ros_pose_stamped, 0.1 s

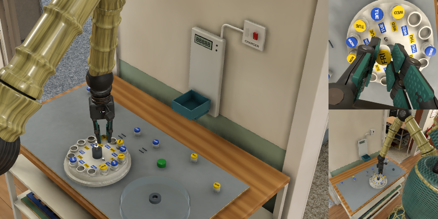R 578 -100 164, 0 -1 -100, -73 68 0, 21. Base. Camera -396 -1066 1243, 66 48 -58, 60 -80 2
pose: {position: {x: 0.5783, y: -0.1001, z: 0.1639}, orientation: {x: 0.400, y: -0.917, z: 0.002, w: 0.002}}
gripper: {position: 0.0210}
base: {forward: 0.0000, left: 0.0000, turn_left: 0.000}

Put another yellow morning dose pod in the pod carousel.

pose: {position: {x: 0.5491, y: -0.0540, z: 0.1647}, orientation: {x: 0.388, y: -0.922, z: -0.001, w: -0.001}}
gripper: {position: 0.0162}
base: {forward: 0.0002, left: 0.0000, turn_left: 0.000}
